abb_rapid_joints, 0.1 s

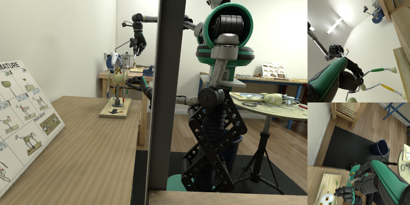R joints 119 44 -116 87 -67 92 -39, 490 -193 1156, 4 55 -84, -25 -81 -54, 4, tips 15 37 124, 25 56 125, 6 56 125, -10 43 56, -22 42 51. L joints 0 -2 -34 80 10 34 -82, 494 -49 982, 98 13 12, -5 86 -51, 1, tips 15 -38 124, 24 -54 125, 7 -53 126, -10 -43 56, -22 -42 51. Torso joints 369. Base. Camera 177 1103 1190, 12 -96 -26, -99 -15 7
T_ROB_R: MoveAbsJ [119.2,43.7,-116.0,87.3,-67.3,92.3,-38.9], vmax, fine, tool0;
T_ROB_R: g_MoveTo 4.0;
T_ROB_R: Set_thumb [15.1,36.6,123.9];
T_ROB_R: Set_index [24.9,55.6,125.4];
T_ROB_R: Set_middle [6.4,55.6,125.1];
T_ROB_R: Set_ring [-10.4,43.3,56.1];
T_ROB_R: Set_little [-21.9,41.6,50.8];
T_ROB_L: MoveAbsJ [0.4,-1.8,-33.9,80.1,9.9,33.9,-81.6], vmax, fine, tool0;
T_ROB_L: g_MoveTo 0.8;
T_ROB_L: Set_thumb [14.8,-38.0,124.5];
T_ROB_L: Set_index [24.2,-54.3,125.4];
T_ROB_L: Set_middle [6.8,-53.5,125.5];
T_ROB_L: Set_ring [-9.8,-42.7,56.1];
T_ROB_L: Set_little [-22.1,-41.8,50.8];
Set_torso [369.0];
Set_base [0.0,0.0,0.0];

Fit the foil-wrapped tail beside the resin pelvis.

T_ROB_R: g_MoveTo 0.0;
T_ROB_R: Set_thumb [17.0,51.6,118.9];
T_ROB_R: Set_index [22.2,46.2,121.9];
T_ROB_R: Set_middle [5.9,50.2,122.7];
T_ROB_R: Set_ring [-10.6,43.5,56.0];
T_ROB_R: Set_little [-21.5,41.6,50.8];
T_ROB_L: MoveAbsJ [0.7,-1.4,-34.1,79.7,9.9,33.8,-81.1], vmax, fine, tool0;
T_ROB_L: g_MoveTo 0.0;
T_ROB_L: Set_thumb [15.4,-51.0,120.2];
T_ROB_L: Set_index [22.8,-48.5,123.5];
T_ROB_L: Set_middle [5.9,-45.9,121.8];
T_ROB_L: Set_ring [-9.9,-42.9,56.0];
T_ROB_L: Set_little [-21.8,-41.9,50.7];
